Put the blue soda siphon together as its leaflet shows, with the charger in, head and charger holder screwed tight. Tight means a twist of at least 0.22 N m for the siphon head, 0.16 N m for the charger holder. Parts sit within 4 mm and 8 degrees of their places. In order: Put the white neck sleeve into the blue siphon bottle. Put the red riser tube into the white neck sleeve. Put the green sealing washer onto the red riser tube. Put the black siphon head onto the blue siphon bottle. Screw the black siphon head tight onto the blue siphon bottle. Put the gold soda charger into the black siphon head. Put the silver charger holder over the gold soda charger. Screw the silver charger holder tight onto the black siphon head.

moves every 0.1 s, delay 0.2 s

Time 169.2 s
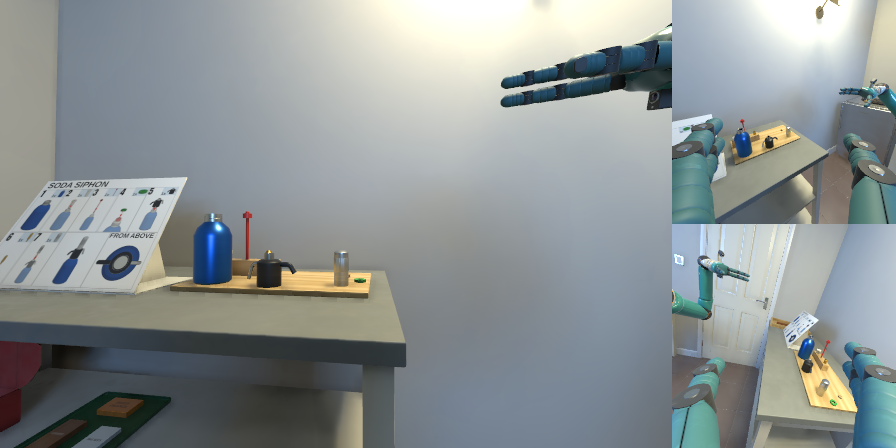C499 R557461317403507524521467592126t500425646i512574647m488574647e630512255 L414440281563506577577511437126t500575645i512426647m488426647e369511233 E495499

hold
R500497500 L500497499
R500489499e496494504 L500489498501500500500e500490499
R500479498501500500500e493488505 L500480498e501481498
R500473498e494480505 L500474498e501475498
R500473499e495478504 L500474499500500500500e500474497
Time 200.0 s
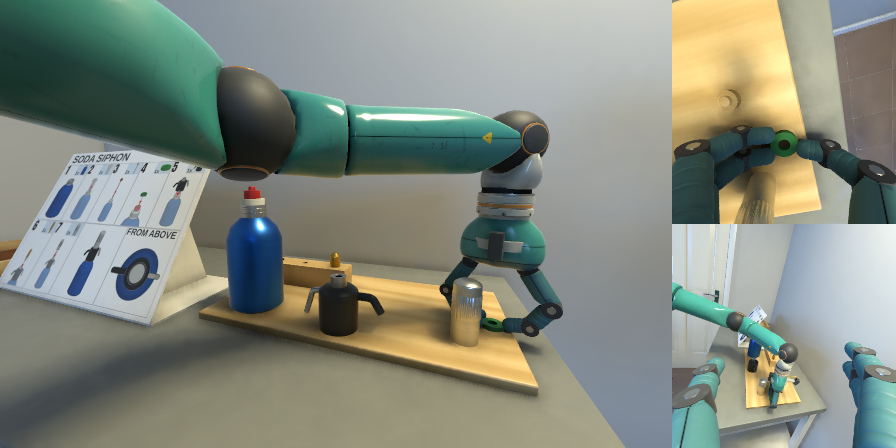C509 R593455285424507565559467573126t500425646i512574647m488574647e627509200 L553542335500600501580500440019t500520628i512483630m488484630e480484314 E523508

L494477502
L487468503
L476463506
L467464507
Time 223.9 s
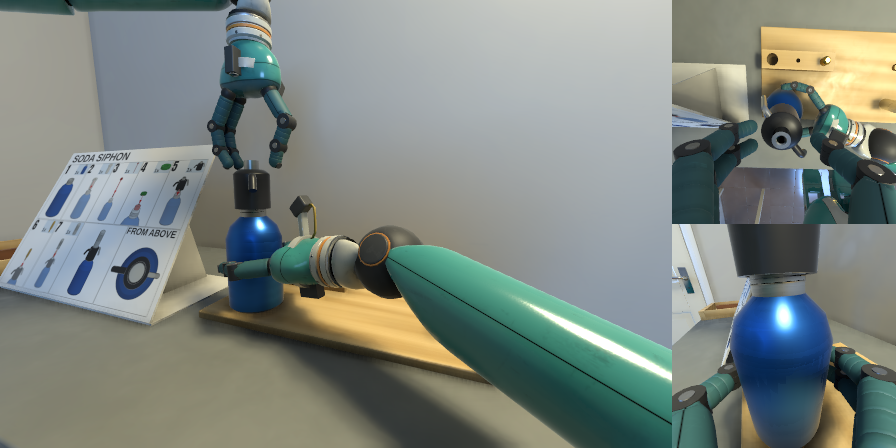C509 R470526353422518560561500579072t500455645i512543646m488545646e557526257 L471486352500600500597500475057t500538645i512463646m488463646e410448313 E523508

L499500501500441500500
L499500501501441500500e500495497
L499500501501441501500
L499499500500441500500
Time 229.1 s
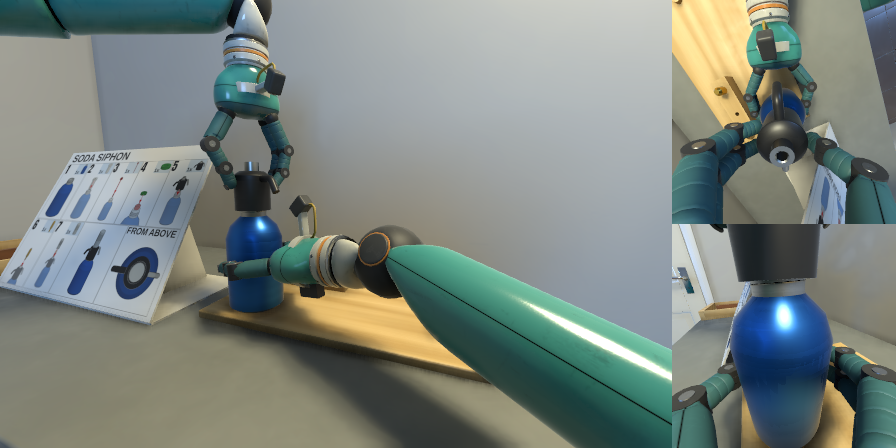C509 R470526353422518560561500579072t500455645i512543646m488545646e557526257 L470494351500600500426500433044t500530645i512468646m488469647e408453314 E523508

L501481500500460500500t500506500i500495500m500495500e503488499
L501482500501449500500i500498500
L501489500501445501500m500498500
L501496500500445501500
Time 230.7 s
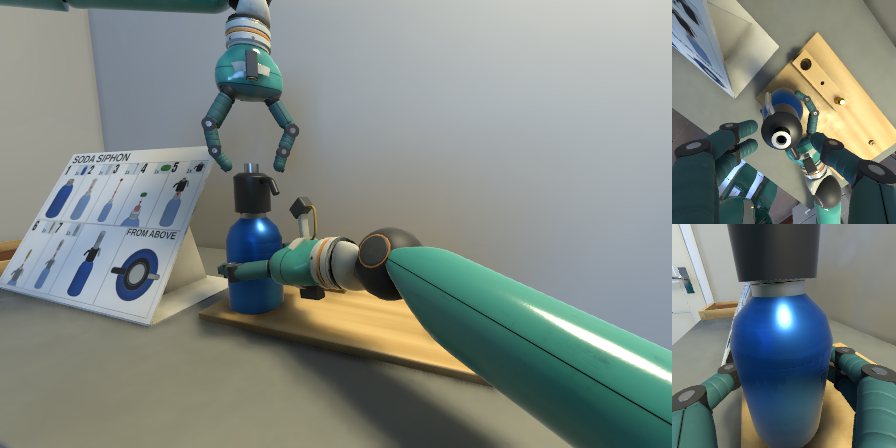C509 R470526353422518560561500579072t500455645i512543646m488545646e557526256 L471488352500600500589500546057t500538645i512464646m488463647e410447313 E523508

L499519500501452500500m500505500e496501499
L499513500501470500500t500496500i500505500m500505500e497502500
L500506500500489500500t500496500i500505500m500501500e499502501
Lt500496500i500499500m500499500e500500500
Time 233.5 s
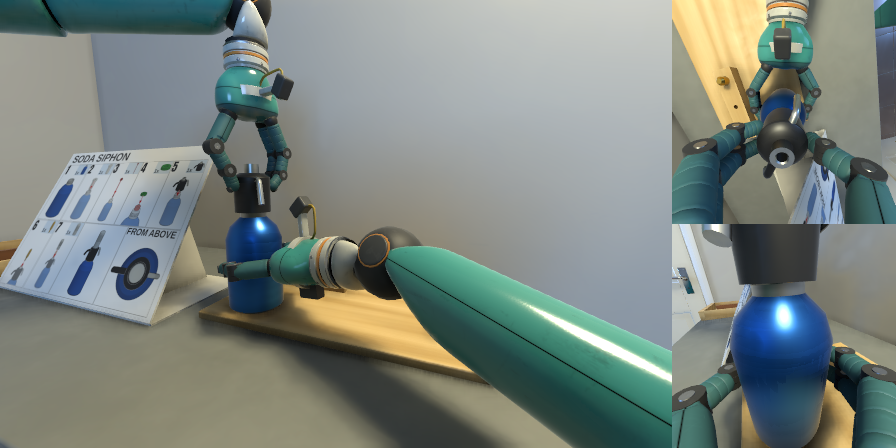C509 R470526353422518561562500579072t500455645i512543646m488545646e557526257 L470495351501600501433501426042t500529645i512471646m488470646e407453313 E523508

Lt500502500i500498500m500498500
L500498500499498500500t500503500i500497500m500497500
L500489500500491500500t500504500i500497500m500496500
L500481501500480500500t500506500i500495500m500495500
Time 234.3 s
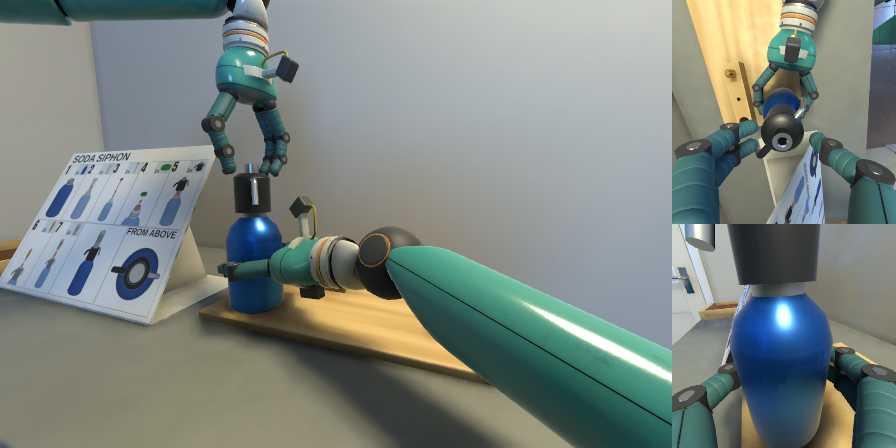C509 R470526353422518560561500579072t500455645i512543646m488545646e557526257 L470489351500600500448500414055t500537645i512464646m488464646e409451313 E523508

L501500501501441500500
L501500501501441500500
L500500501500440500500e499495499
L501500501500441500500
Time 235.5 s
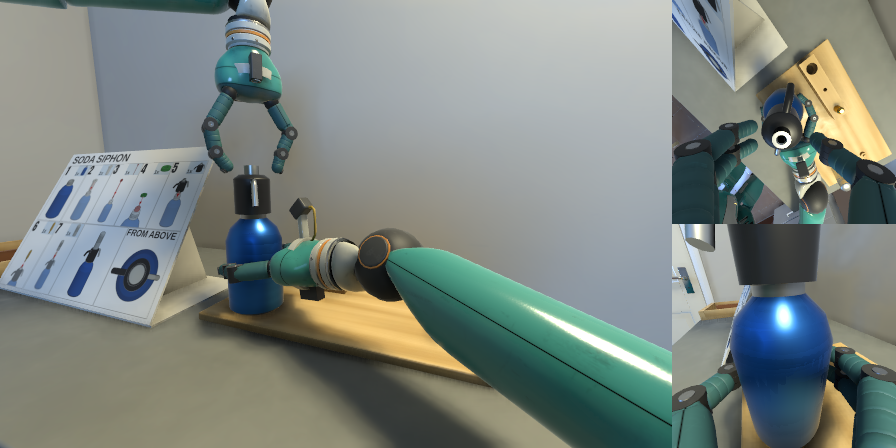C509 R470527353422518560561500579072t500455645i512543646m488545646e557526256 L471488352500600500580500560056t500537645i512464646m488463646e410446312 E523508

L499500500501441501500e500493497
L499500500501441501500
L499499500500441500500
L499499500500441500500
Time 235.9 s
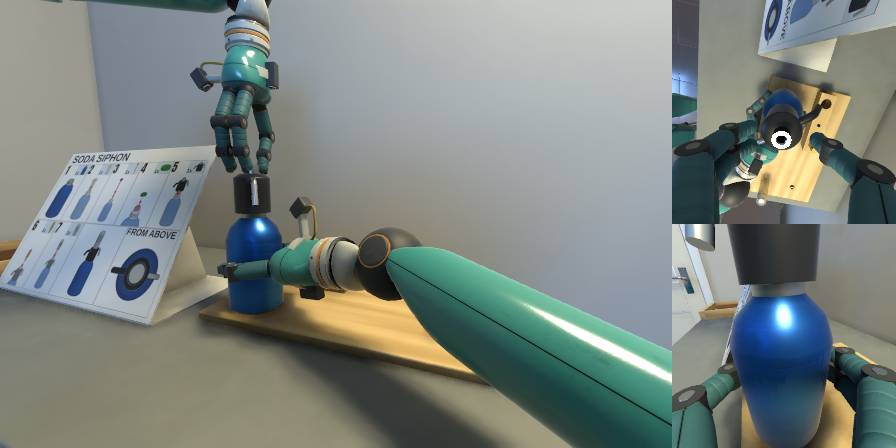C509 R470526353422517560561500579072t500455645i512543646m488545646e557526256 L470488352500600500505500600056t500537645i512464646m488463646e409444312 E523508

L499500499501441500500
L499501499501441500500
L499503499500440500500e499496498
L500508499500442500500t500496500i500504500m500504500
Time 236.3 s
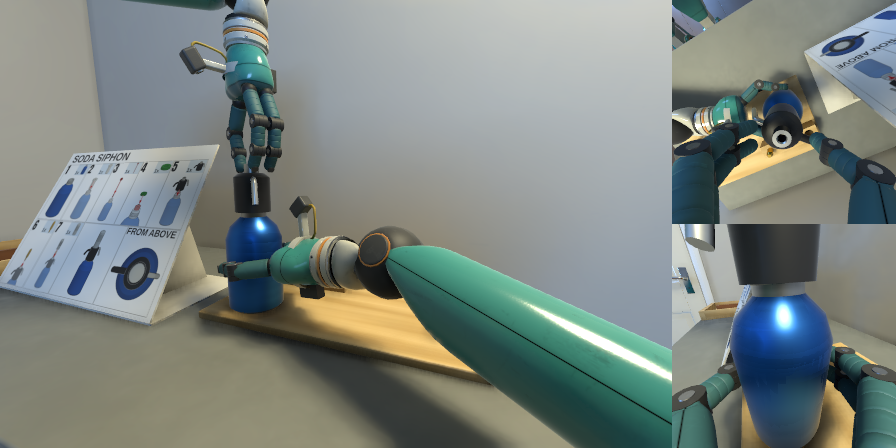C509 R470526353422518560561500579072t500455645i512543646m488545646e557526257 L470487352500600500426500567056t500537645i512464646m488463646e409443311 E523508

L501515499500449500500t500495500m500505500
L500520499500459500500i500505500
L500513499500476500500t500496500i500504500m500505500
L500504500t500496500i500504500m500505500
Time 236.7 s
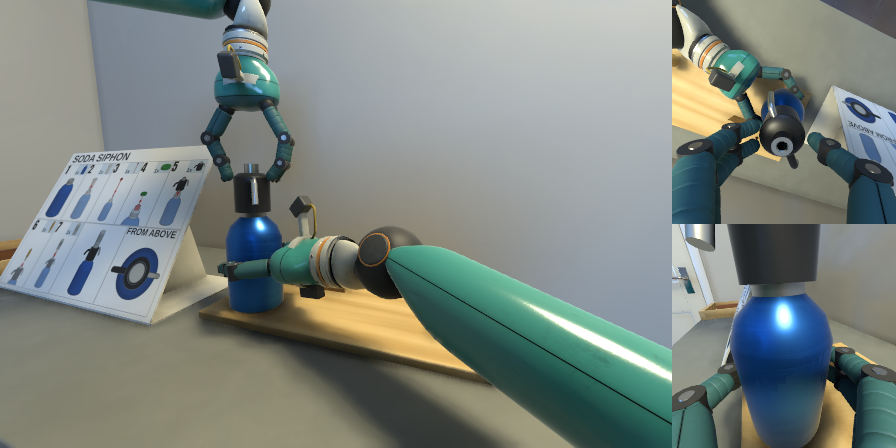C509 R470526353422518560561500579072t500455645i512543646m488545646e557526257 L470492351500600500400500493050t500534645i512466646m488467646e408442311 E523508

Lt500499500i500499500m500499500
Lt500490498i500507499m500508499
L499501500500502500500t500479494i500516497m500516496
L499501500500515500500t500470489i500524494m500524493
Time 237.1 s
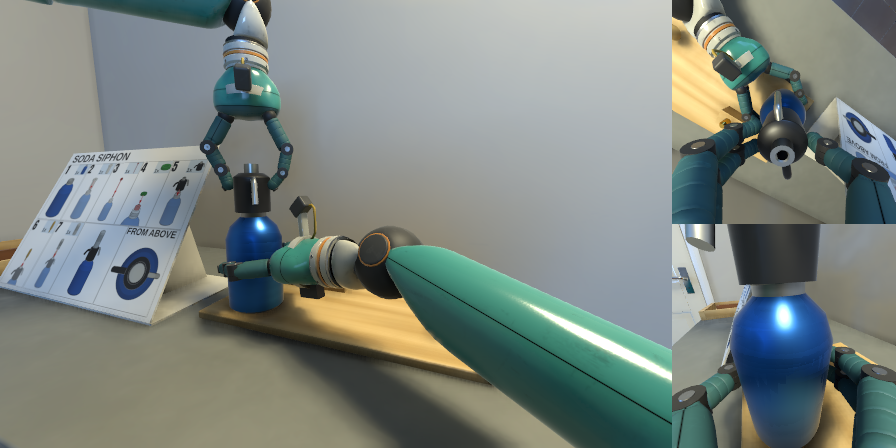C509 R470526353422518560561500579072t500455645i512543646m488545646e557526257 L470494351500600500402500480047t500532645i512468646m488468647e408443311 E523508

L500501501500531500500t500472489e500500500
L500500501500545500500t500471489i500525493m500525493
L500500501500553500500
L500500501500557501500
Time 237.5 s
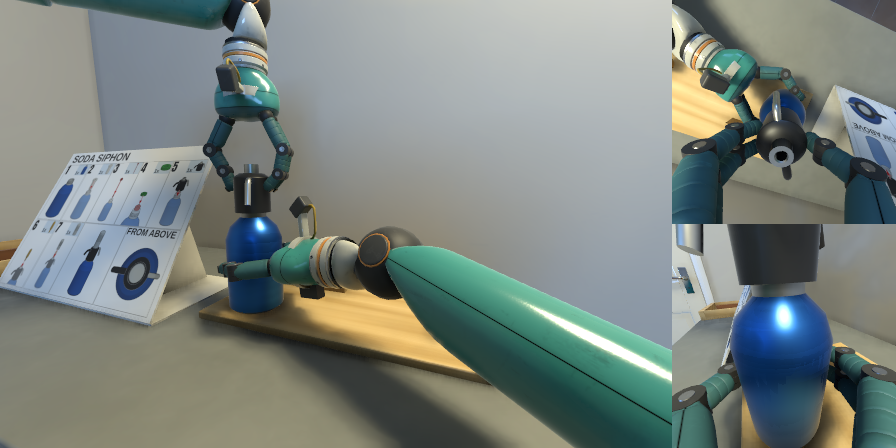C509 R470526353422518560561500579072t500455645i512543646m488545646e557526257 L470494351501600500400501502042t500529645i512469646m488469646e407444311 E523508

L501501501500558501500
L501501501500558500500e501502501
L501501501499558500500
L501501501499558500500
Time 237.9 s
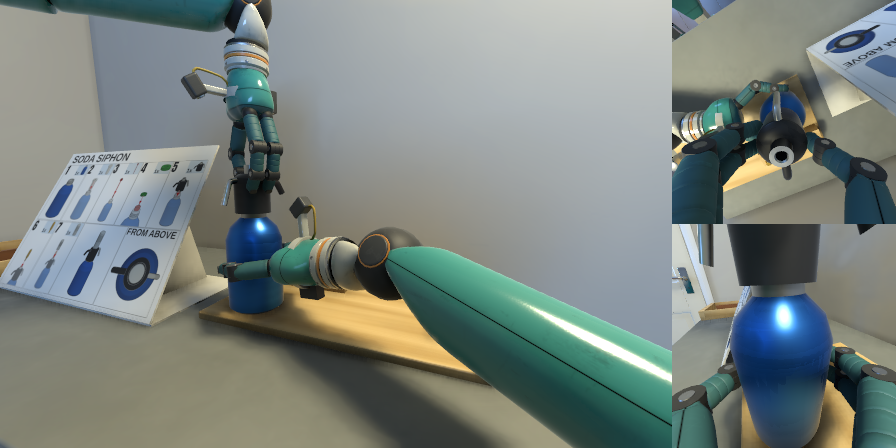C509 R470526353422518561562500579072t500455645i512543646m488545646e557526256 L470495352500600500443500582042t500529645i512470646m488470646e408446311 E523508

L501501501500558500500
L501501500500558500500e500502500
L501501500500558500500
L501501500499558500500
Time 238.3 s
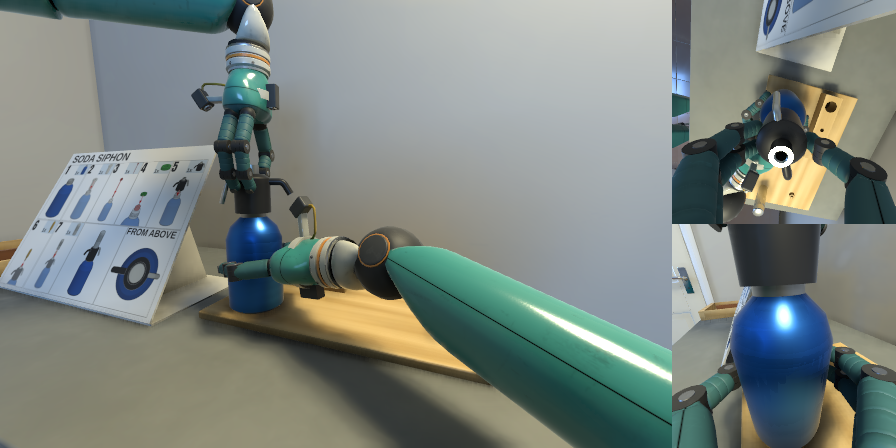C509 R470526353422518561562500579072t500455645i512543646m488545646e557526257 L470495352500600500515500599042t500529645i512470646m488470646e408447312 E523508

L501501499499558500500
L501501499500558499500e499501500
L500501499500558499500
L500501499499558500500
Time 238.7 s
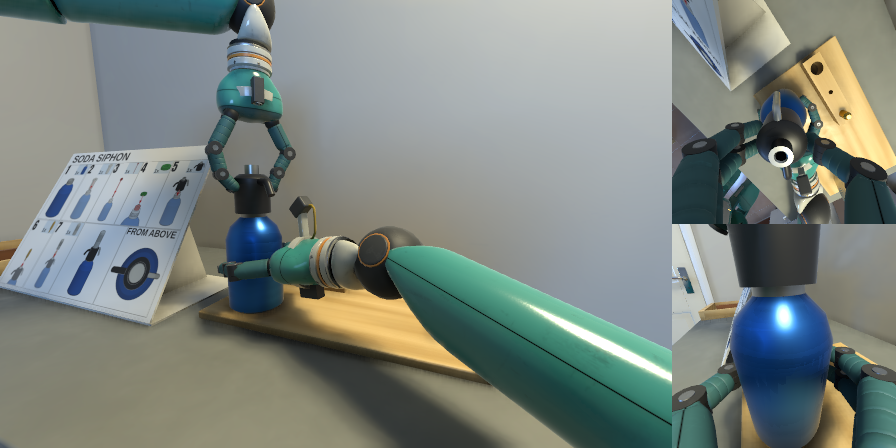C509 R470526353422518561561500579072t500455645i512543646m488545646e557526257 L471495352500600500585500553042t500529645i512470646m488470646e409448313 E523508

L500501499499558500500
L500501499500558500500
L500501499500558500500e499501500
L500501499499558500500
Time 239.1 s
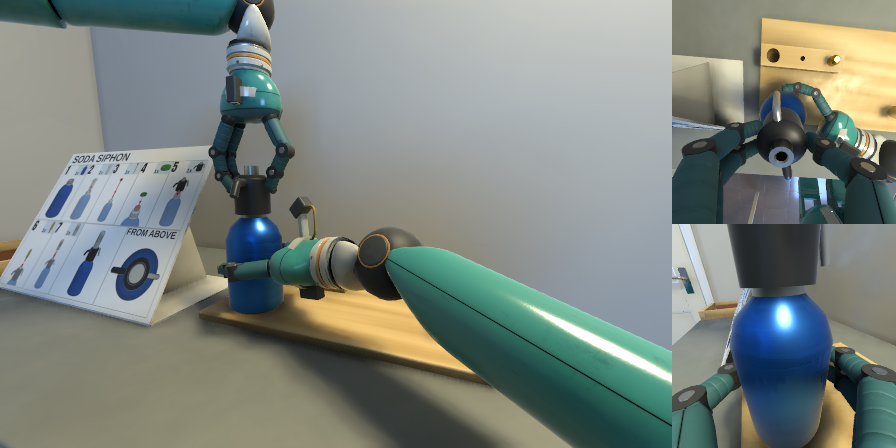C509 R470526353422518561561500579072t500455645i512543646m488545646e557526256 L471495351500600500591500459042t500529645i512470646m488470646e408450313 E523508

L499501499499558500500
L499501500499558500500
L499501500499558500500
L499501500499558500500e499502500
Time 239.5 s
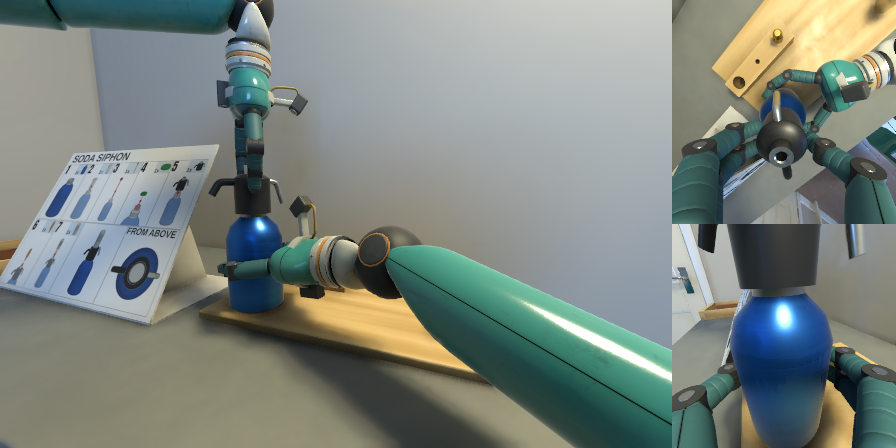C509 R470526353422518560561500579072t500455645i512543646m488545646e557526257 L471495351500600500528500404042t500529645i512470646m488470646e408450313 E523508

L499501500499556500500
L499501500499549500500
L499501500499540500500t500478492i500518495m500519495
L499501500499523500500t500492498i500506499m500507499
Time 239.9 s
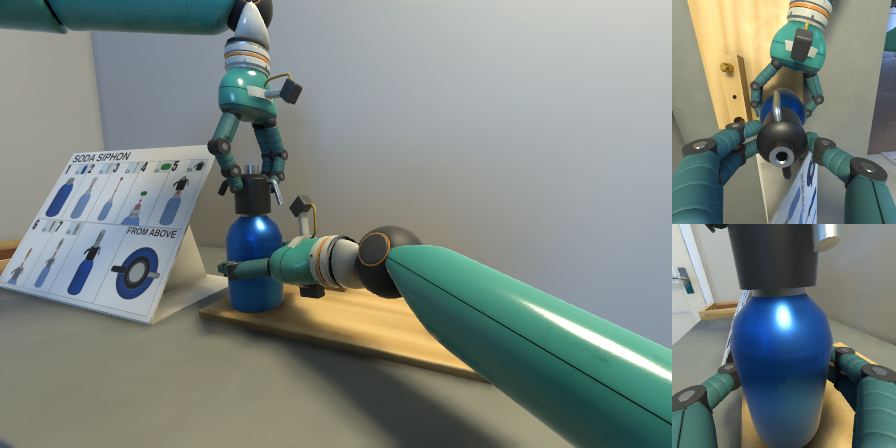C509 R470526353422518561561500579072t500455645i512543646m488545646e557526257 L470495351500600500447500415042t500529645i512470646m488470646e408451313 E523508

L500500500t500501500i500499500m500499500
Lt500502500i500498500m500498500
L500498500500497500500t500503500i500497500m500497500
L500490500500479500500t500504500i500496500m500496500e503492500
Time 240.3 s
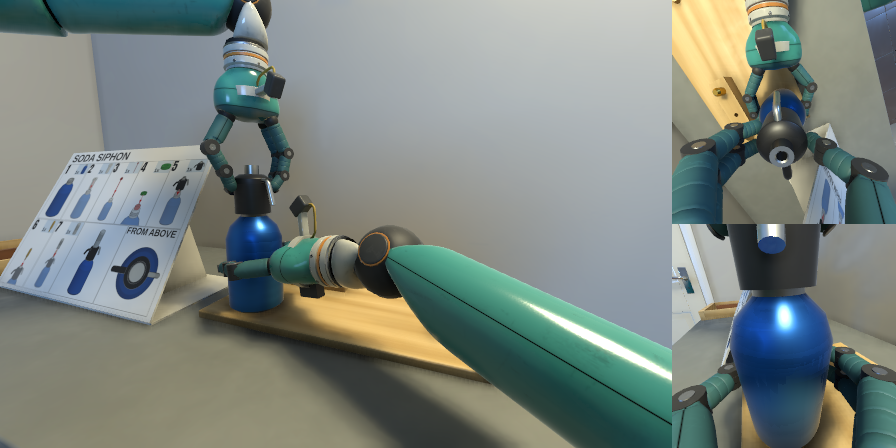C509 R470526353422518561561500579072t500455645i512543646m488545646e557526257 L470495351500600500426500433045t500531645i512468646m488468647e407452313 E523508

Ri500474494 L501481500500460500500t500506500i500495500m500495500e505488500
L501482500501451500500i500497500e503489499
L501490500500449501500m500499500
L501495500500449501500
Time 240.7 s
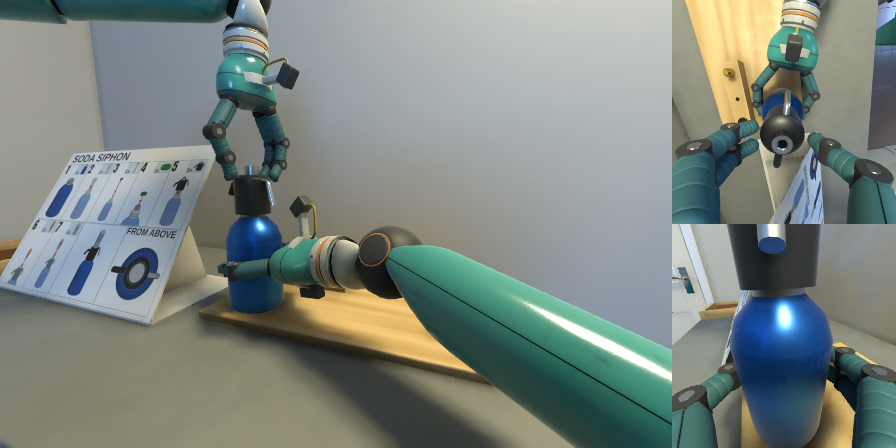C509 R470526353422518560561500579072t500455645i512543646m488545646e557526257 L470490351501600500458500409054t500536645i512464646m488464647e408450313 E523508

L501499501500449500500
L501500501501449500500
L501500501501449500500
L501500500501449500500e500496500
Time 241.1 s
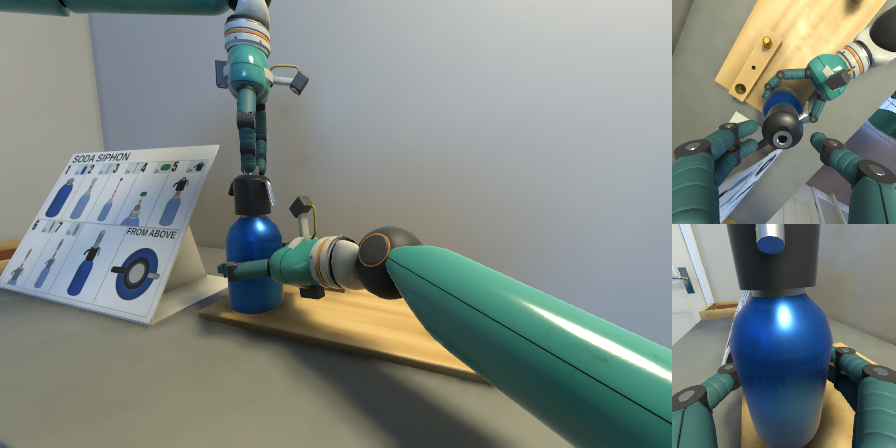C509 R470526353422518560561500579072t500455645i512543646m488545646e557526257 L471488351500600499532499405057t500538645i512463646m488463647e409448313 E523508

L500500501500449500500
L500500501500450500500
L500501501500450500500e500496499
L500504500501449501500
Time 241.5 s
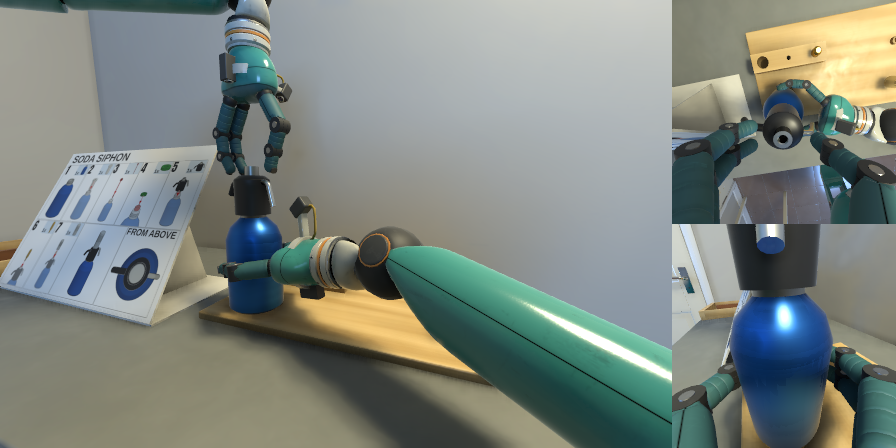C509 R470526353422518560561500579072t500455645i512543646m488545646e557526257 L471488352500600500589500454057t500538645i512463646m488463647e409447313 E523508

L500507501501451501500t500496500i500504500m500504500
L500516500500462500500t500495500i500505500m500505500
L500519500500474500500m500505500
L499514500500487500500t500496500i500505500m500505500
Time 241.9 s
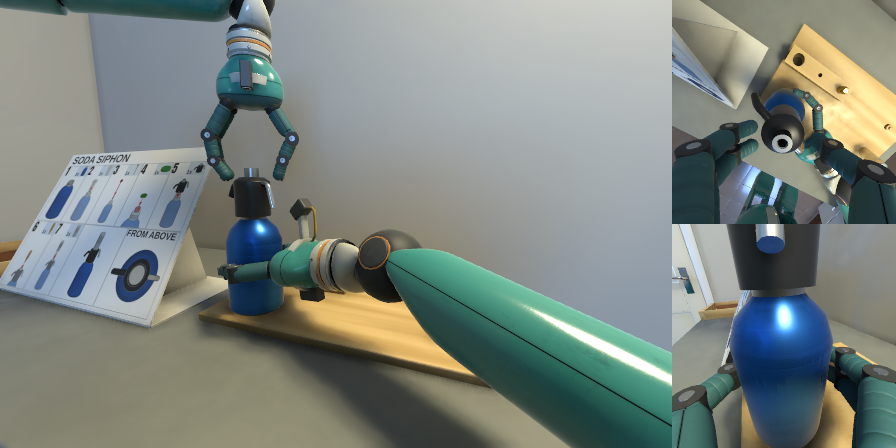C509 R470527353422518560561500579072t500455645i512543646m488545646e557526256 L471491352500600500597500524054t500536645i512465646m488465647e409447312 E523508

Lt500496500i500504500m500505500
Lt500496500i500504500m500499500
L500500500500500500500t500495499m500504499
Lt500484496i500512498m500513497
L500500500500502500500t500473491i500521495m500523494
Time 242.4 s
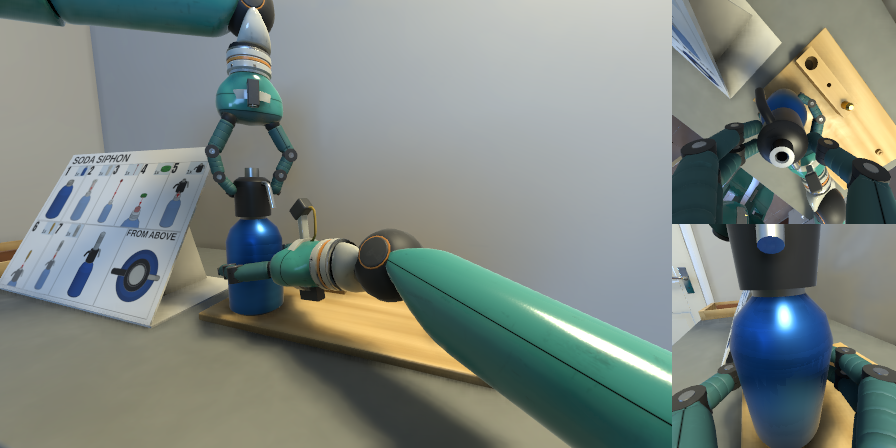C509 R470527353422518560561500579072t500455645i512543646m488545646e557526256 L471496352500600500591500540046t500532645i512469646m488468647e408449312 E523508

L500500500500512500500t500471489i500523493m500524493
L501500500500523500500t500470489i500524493m500525493e500499501
L501500500500533500500
L500500499500540500500
L500501499500543499500
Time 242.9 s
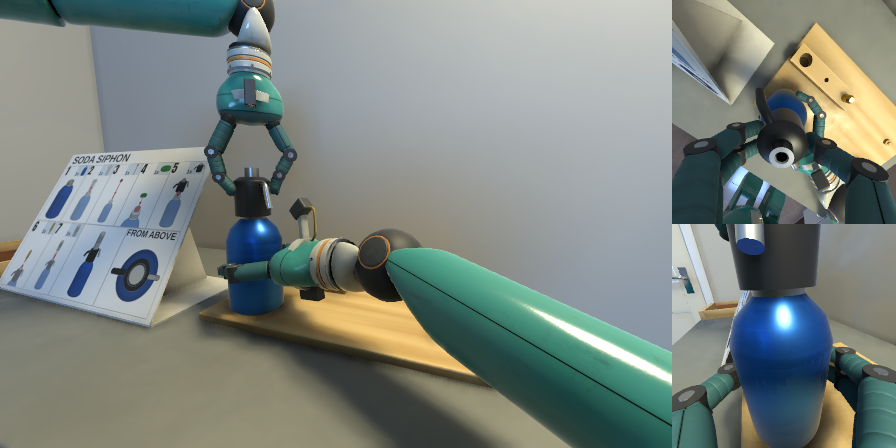C509 R470527353422518560561500579072t500455645i512543646m488545646e557527256 L471496352500600500597500524042t500530645i512471646m488470646e408449312 E523508

L500501499499543499500
L500501499499543500500e500500500
L500501499499542500500
L500501499500538500500
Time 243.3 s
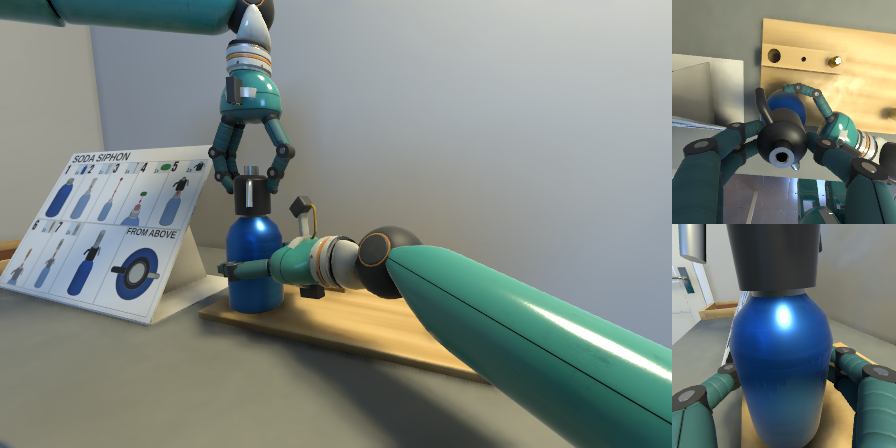C509 R470526353422518560561500579072t500455645i512543646m488545646e557526257 L471495352500600500596500471042t500530645i512471646m488470646e408449313 E523508

L499501499500532500500
L499501500499529500500
L499501500499529500500
L499501500499529499500
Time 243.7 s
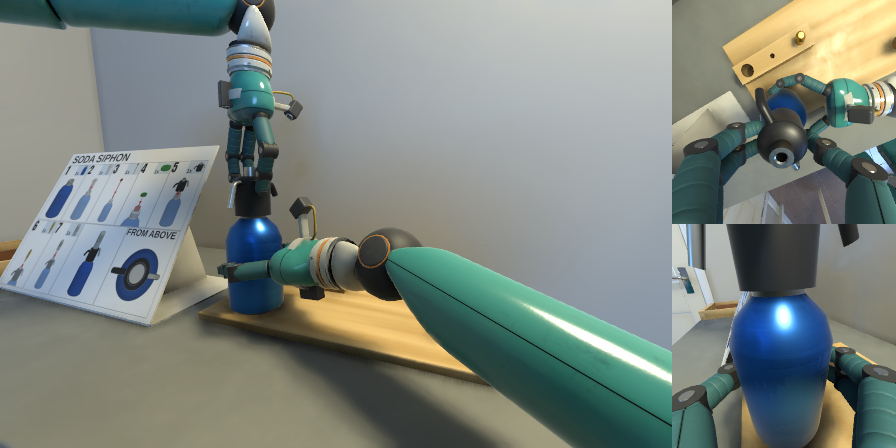C509 R470526353422518560561500579072t500455645i512543646m488545646e557526256 L471496351500600501563501423042t500530645i512471646m488470646e408450313 E523508

L499501500499529499500
L499501500500525500500
L499501500500520500500
L500501500499511500500
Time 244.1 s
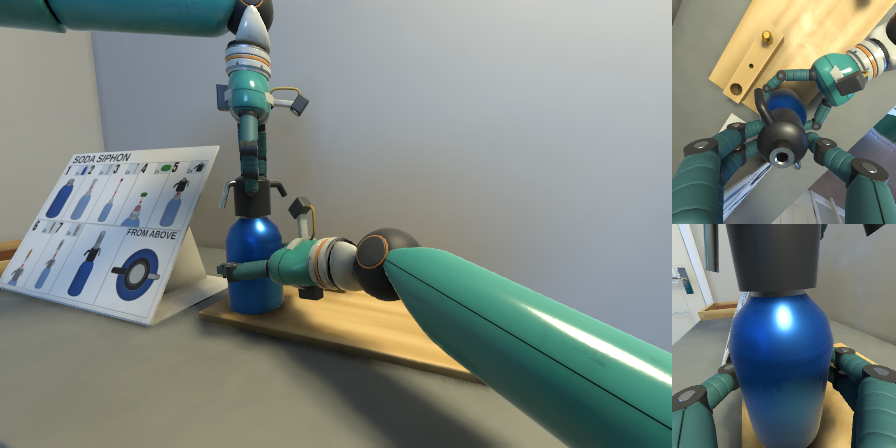C509 R470526353423517561562500579070t500455645i512542645m488543646e557526256 L471496351500600500520500402042t500530645i512471646m488470646e408451313 E523508

hold
L500501501500502500500
hold
Lt500477492i500518495m500518495
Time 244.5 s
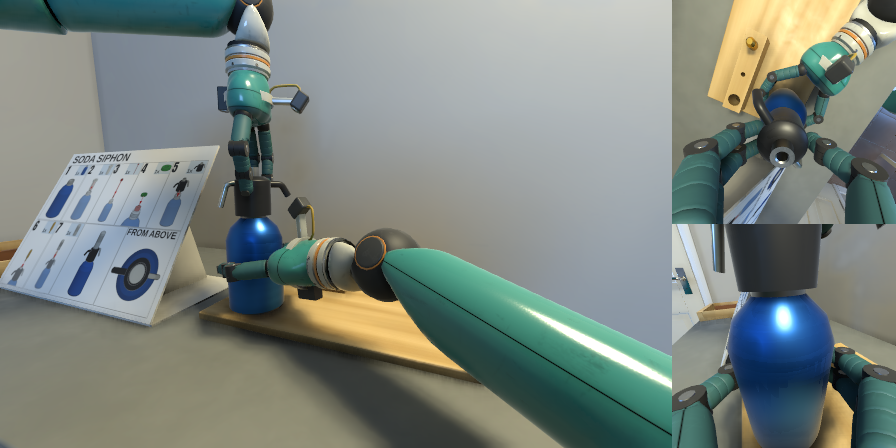C509 R470526353423517561562500578070t500455645i512541645m488542646e556527256 L471496351500600500504500400042t500530645i512470646m488471646e408451313 E523508

L499500500t500492498i500506499m500506499
Lt500501500i500499500m500499500
Lt500502500i500498500m500498500
Lt500503500i500497500m500496500
Lt500503500i500496500m500495500
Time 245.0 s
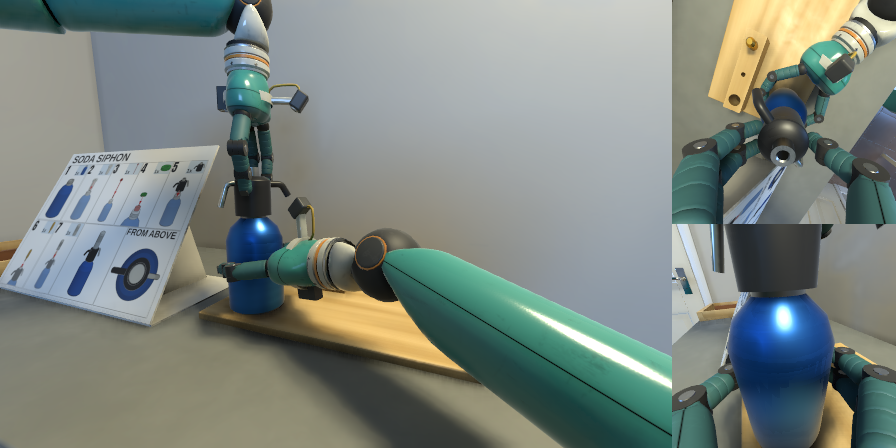C509 R470526353423517561562500578069t500455645i512541645m488542646e556527256 L471496351500600500503500400045t500532645i512470646m488470646e407451313 E523508

Lt500507500i500493500m500492500
Lm500494500
L501499500t500504500
hold
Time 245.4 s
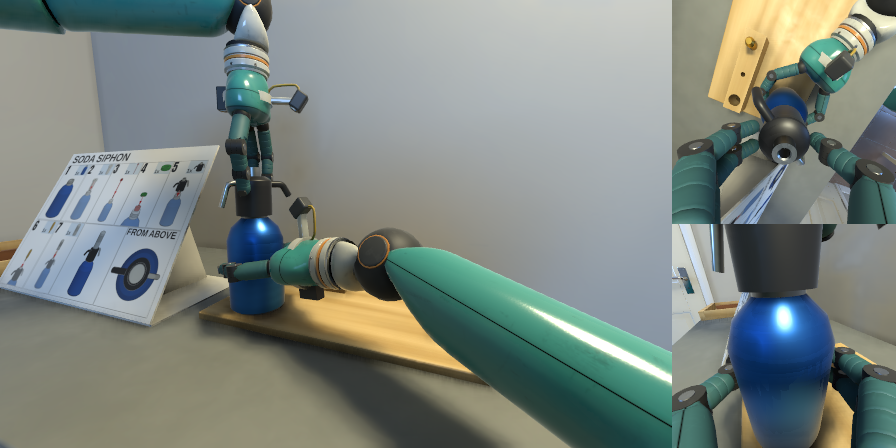C509 R470526353422517561562500579069t500455645i512541645m488542646e557526256 L470496351500600500502500400056t500537645i512464646m488464646e407451313 E523508

L501494500e502494500
L501488500t500496500i500504500m500504500
L501479501500496500500t500488500i500512500m500512500
L505474503500490500500
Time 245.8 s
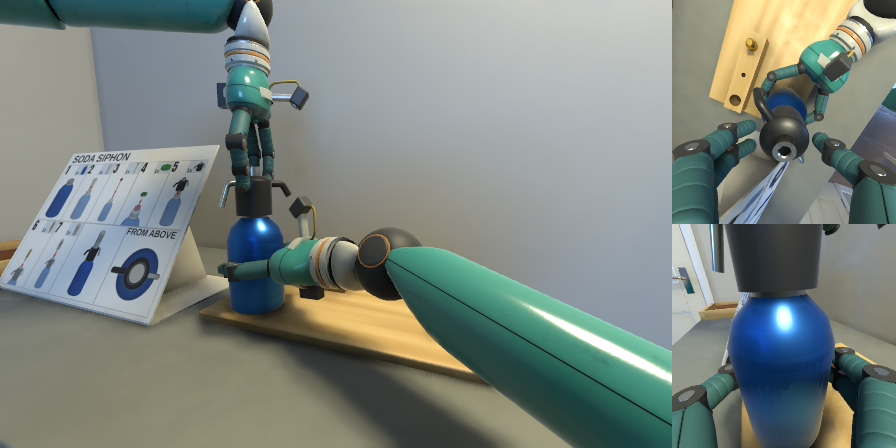C509 R470526353422517560561500579069t500455645i512541645m488542646e557526256 L471494351500600500502500400061t500540645i512462646m488462646e408450313 E523508

L519480510500478501500t500488500i500512500m500512500
L532490518500467501500t500497500i500503500m500502500
L539505522500461501500t500488497i500509498m500509498
L539517521501460500500t500499500i500501500m500501500
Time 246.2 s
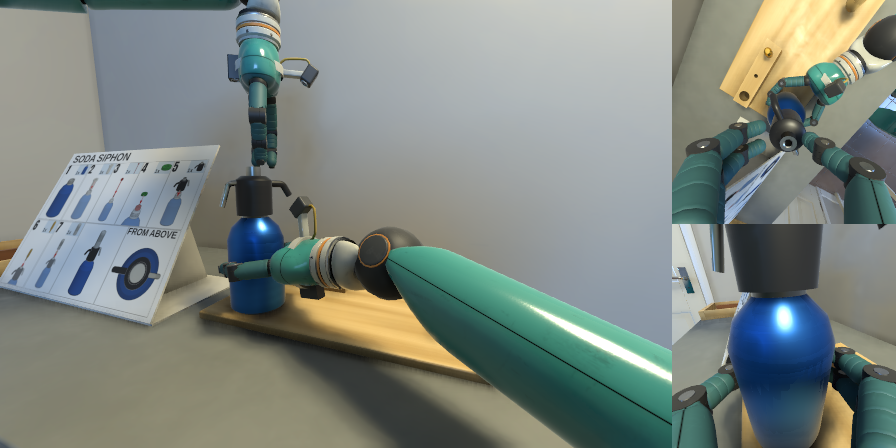C509 R470526353422517561561500579069t500456645i512541645m488542646e557526257 L476485354500600500526500403036t500527645i512474647m488474646e413447315 E523508

L535529519501460500500t500489497i500509498m500509498
Ri500475496m500475496 L531536517501461500500t500502502i500500501m500501501e530511508
L527541515501461500500t500494499i500505499m500505499
L522542512502462500500t500504502i500498501m500498501
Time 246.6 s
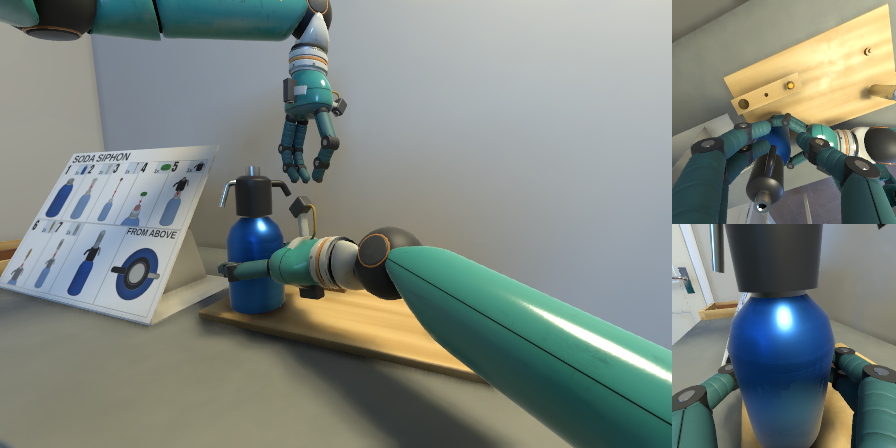C509 R470526353422517560561500579069t500456645i512541645m488542646e557526257 L492493363500600499576499435023t500520644i512479646m488479645e430450321 E523508

L516542509501465500500
L510539506501469500500
L505529503501477500500
L501517501501486500500
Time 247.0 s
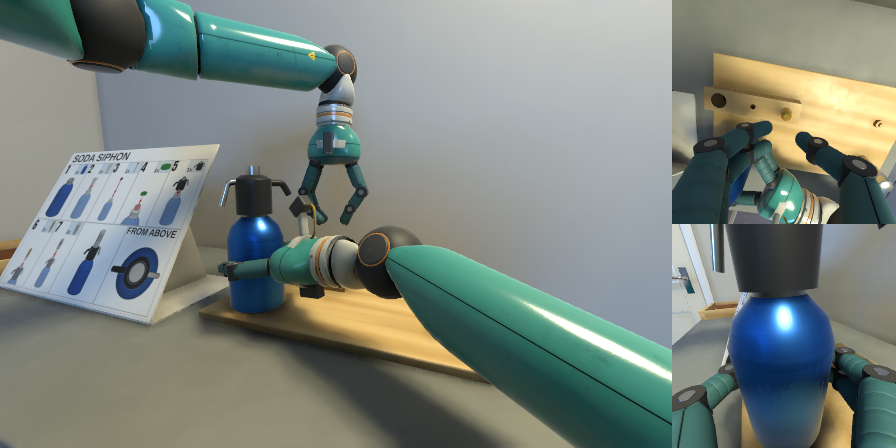C509 R470526353422517560561500579069t500456645i512542645m488542646e557526257 L500511368500600499599500484026t500522645i512479646m488479646e440456323 E523508

L500508500
hold
L500500500500500500500
hold
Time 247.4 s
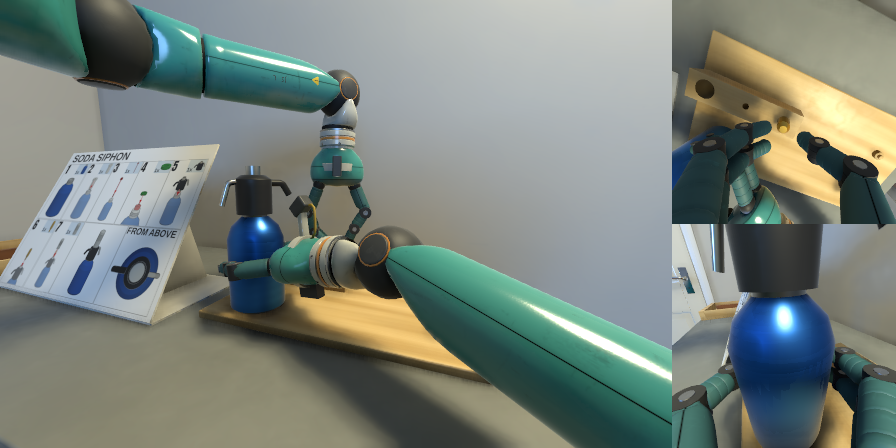C509 R470526353422517560561500579069t500456645i512542645m488543646e557526257 L501518369500600500600500502027t500523645i512479646m488478646e442460324 E523508

L500501500
L500505500
L500509500
L500515500
L501518500t500496500i500504500m500503500
L501515500t500495500m500504500
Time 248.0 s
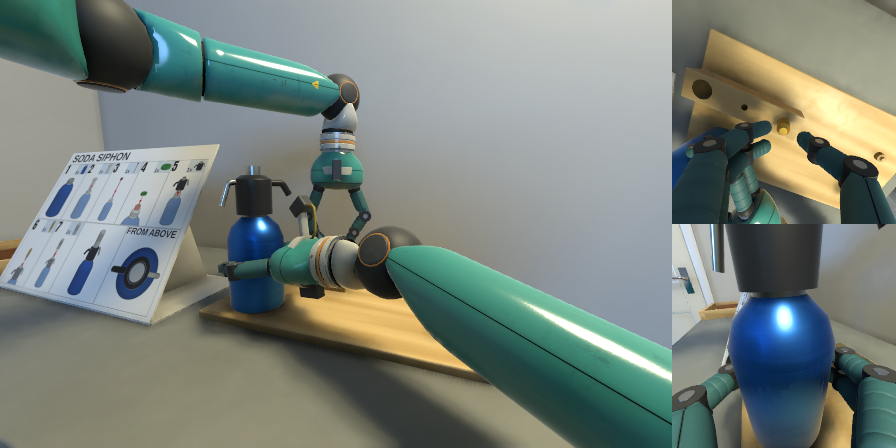C509 R470526353422517560561500579069t500456645i512542645m488543646e557526257 L501520369500600500600500502027t500523645i512478646m488478646e441461324 E523508

L500509500t500495500i500504500
L500505500t500495500i500504500m500504500
Lt500495500i500504500m500504500
L500500500t500495500i500504500m500504500
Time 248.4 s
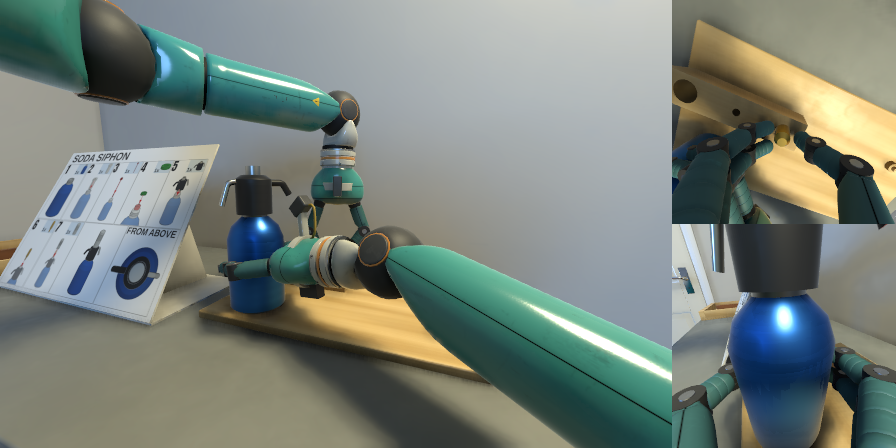C509 R470526353422517560561500579069t500456645i512542645m488543646e557526257 L501526369500600500600500502020t500519645i512482646m488481646e442464324 E523508

Lt500495500i500504500m500504500
Lt500495500i500504500m500504500
Lt500500499i500505500m500501500
Lt500496498i500502499m500502499
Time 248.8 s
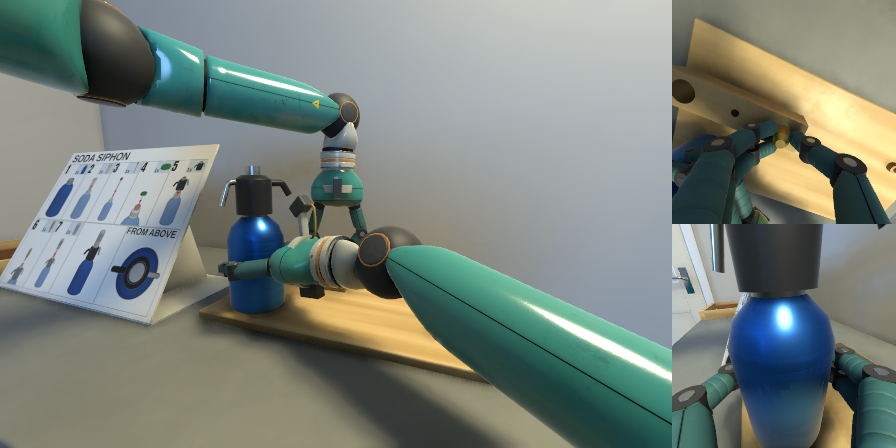C509 R470526353422517560561500579069t500456645i512542645m488543646e557526257 L501526369500600500600500502010t500513646i512486647m488485647e442465324 E523508

Lt500492496i500505498m500505498
L500499500i500504498
L500494500
L500487500i500505498m500506498
